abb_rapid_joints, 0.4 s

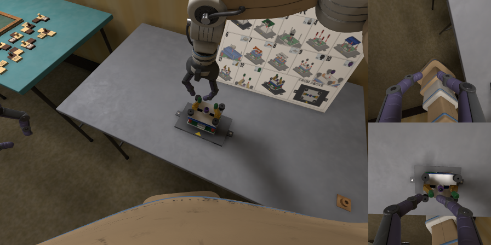R joints 104 -4 -119 68 -66 22 -76, 446 -84 167, 0 0 -100, -50 -86 0, 27, tips 0 -22 146, 0 21 146. L joints 130 63 -129 124 -77 11 -81, 308 399 218, 0 0 -100, 68 -73 0, 29, tips 0 23 146, 0 -22 146. Torso joints 516. Base. Head -5 60. Camera 88 -3 618, 50 -4 -87, -8 -100 0
T_ROB_R: MoveAbsJ [104.0,-3.6,-118.8,68.5,-66.4,22.4,-76.3], vmax, fine, tool0;
T_ROB_R: g_MoveTo 26.8;
T_ROB_R: Set_thumb [0.0,-22.0,145.7];
T_ROB_R: Set_index [0.0,21.4,146.3];
T_ROB_L: MoveAbsJ [129.9,62.9,-129.4,124.0,-77.4,11.3,-80.8], vmax, fine, tool0;
T_ROB_L: g_MoveTo 28.7;
T_ROB_L: Set_thumb [0.0,23.0,146.2];
T_ROB_L: Set_index [0.0,-22.2,146.5];
Set_torso [516.1];
Set_base [0.0,0.0,0.0];
Set_head [-4.9,59.9];

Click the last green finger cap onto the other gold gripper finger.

T_ROB_R: MoveAbsJ [108.6,14.2,-114.2,92.3,-69.6,16.3,-68.0], vmax, fine, tool0;
T_ROB_R: g_MoveTo 69.5;
T_ROB_R: Set_thumb [0.0,-43.3,145.8];
T_ROB_R: Set_index [0.0,43.2,146.5];
T_ROB_L: MoveAbsJ [129.8,62.9,-129.5,124.0,-77.4,11.2,-80.8], vmax, fine, tool0;
T_ROB_L: g_MoveTo 29.1;
T_ROB_L: Set_thumb [0.0,23.1,146.2];
T_ROB_L: Set_index [0.0,-22.0,146.4];
